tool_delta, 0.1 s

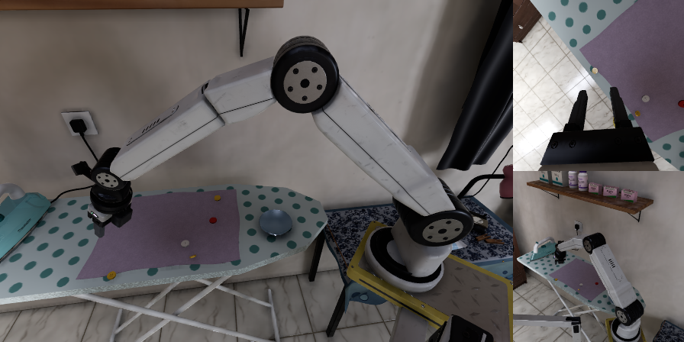R -325 420 366, -43 90 12, 41 8 91, 34. Camera 1461, 0 60 80, 100 0 0

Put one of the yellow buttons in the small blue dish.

R497485551499496494500
